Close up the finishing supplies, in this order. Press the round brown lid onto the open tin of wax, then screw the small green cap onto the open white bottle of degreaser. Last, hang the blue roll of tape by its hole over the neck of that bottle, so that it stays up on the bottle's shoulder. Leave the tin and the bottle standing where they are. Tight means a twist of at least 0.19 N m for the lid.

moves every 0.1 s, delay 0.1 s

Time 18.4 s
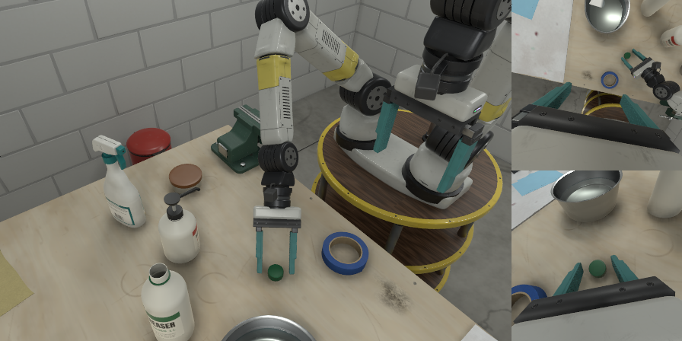C542 R514694376498570429400500503064e518583486 L564602366500600500438500579110e629554423

hold
R501499501500500500460
R501499501500500500490
R501499501500500500490
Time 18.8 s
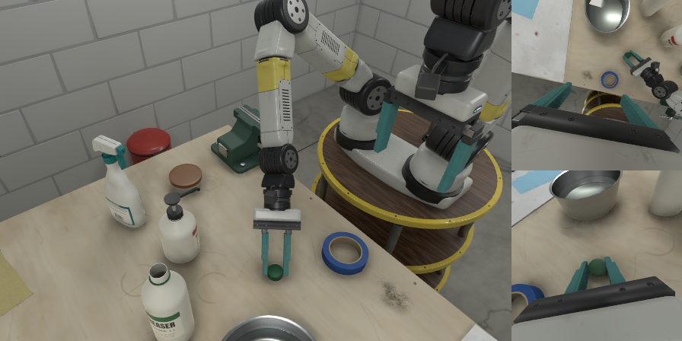C542 R514695376498570429400500503037e518584485 L564602366500600500438500579110e629554423

R501499501500500500490
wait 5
R500490501 L494504499499501503500
R500479501 L486510497497502506500
R496467499 L478517495495504510500
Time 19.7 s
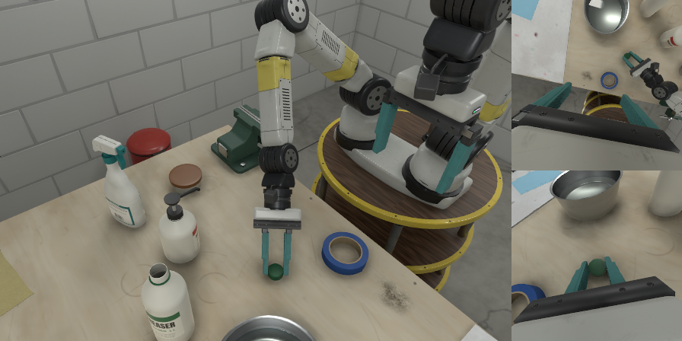C542 R514694376498570429400500503037e518583486 L563603366498600500439499579110e629554423

R490459496 L471521494494505514500
R480457492 L467524492494505516500
R472459488500499500500 L465525491493505517500
R468461487 L464525491493505517500
